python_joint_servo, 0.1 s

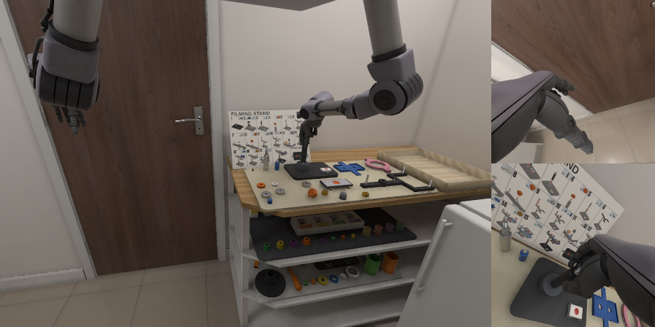R joints -17 23 96 1 -47 36, 378 -443 155, -1 0 -100, 91 -40 -1, 28, tips 15 25 125, 22 69 125, 5 68 125, -11 40 66, -27 38 59. L joints 21 21 79 22 -64 -4, 592 425 272, 0 0 -100, -100 0 0, 96, tips 15 12 123, 26 -105 124, 5 -106 125, -16 -106 122, -40 -102 103. Torso joints 788. Base. Camera -395 246 471, 83 -41 -38, -44 -90 1
right.servo_j([-0.301, 0.399, 1.678, 0.014, -0.824, 0.635])
right.gripper.move(0.028)
right.move_thumb(0.015, 0.025, 0.125)
right.move_index(0.022, 0.069, 0.125)
right.move_middle(0.005, 0.068, 0.125)
right.move_ring(-0.011, 0.040, 0.066)
right.move_little(-0.027, 0.038, 0.059)
left.servo_j([0.370, 0.363, 1.374, 0.392, -1.112, -0.078])
left.gripper.move(0.096)
left.move_thumb(0.015, 0.012, 0.123)
left.move_index(0.026, -0.105, 0.124)
left.move_middle(0.005, -0.106, 0.125)
left.move_ring(-0.016, -0.106, 0.122)
left.move_little(-0.040, -0.102, 0.103)
torso.move(0.788)
base.move(0.000, 0.000, 0.000)

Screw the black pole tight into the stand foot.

right.servo_j([-0.326, 0.550, 1.698, 0.495, -0.713, 0.054])
right.move_thumb(0.016, 0.025, 0.125)
right.move_index(0.022, 0.068, 0.125)
right.move_middle(0.005, 0.069, 0.125)
left.servo_j([0.370, 0.363, 1.374, 0.391, -1.112, -0.077])
